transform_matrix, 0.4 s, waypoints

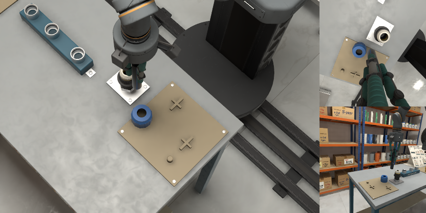R 487 28 200, 1 1 -100, -35 -94 -1, 23. Camera 881 445 1404, -28 -24 -93, -70 71 3
matrix: 0.938 -0.346 0.007 0.487 -0.346 -0.938 0.010 0.028 0.003 -0.012 -1.000 0.200; gripper: 0.023

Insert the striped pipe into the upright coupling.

matrix: 0.938 -0.347 0.000 0.470 -0.347 -0.938 0.004 -0.026 -0.001 -0.004 -1.000 0.201; gripper: 0.018
